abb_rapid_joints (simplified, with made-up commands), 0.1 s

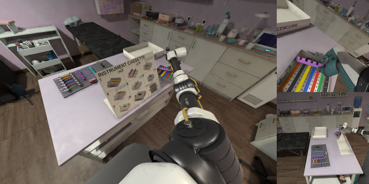R joints 43 56 47 23 -65 48, 452 -783 76, 21 5 -98, 24 -97 0, 9, tips 15 30 125, 16 64 126, 6 44 73, -10 41 64, -21 39 57. Torso joints 296. Base. Head -40 45. Camera 88 -59 553, 49 -45 -75, -64 -77 4
MoveAbsJ [43.3,55.9,47.4,23.1,-64.8,48.2], v10, fine, tool0;
g_MoveTo 8.9;
Set_thumb [14.8,29.9,124.5];
Set_index [15.6,64.1,126.3];
Set_middle [6.4,43.6,73.1];
Set_ring [-10.1,41.1,63.7];
Set_little [-21.4,39.2,57.2];
Set_torso [296.3];
Set_base [0.0,0.0,0.0];
Set_head [-40.1,45.1];

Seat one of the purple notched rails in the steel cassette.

MoveAbsJ [45.4,55.5,44.4,18.9,-66.5,44.6], v200, fine, tool0;
g_MoveTo 17.6;
Set_thumb [14.8,24.0,124.3];
Set_index [14.4,69.9,125.7];
Set_middle [6.4,43.6,73.2];
Set_ring [-10.1,41.1,65.7];
Set_little [-21.4,39.2,58.8];
Set_base [0.1,0.2,0.0];
